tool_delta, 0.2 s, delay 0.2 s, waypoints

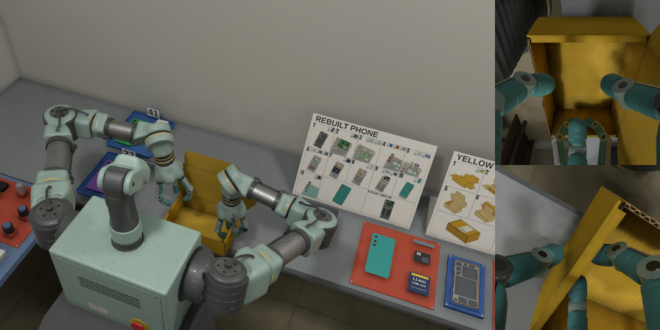R 17 1297 998, 0 100 0, -94 0 35, 26, tips 0 -22 146, 18 10 146, -17 10 147. L -155 1202 1053, 18 98 -6, -16 9 98, 47, tips 0 31 147, 27 -15 147, -27 -16 147. Base. Camera 2151, 4 71 71, 100 -6 0

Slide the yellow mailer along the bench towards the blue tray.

R500500500500500500486t500508498i492495497m508495497 L591567467496509500499t500500500i499500500m500500500 B500500500
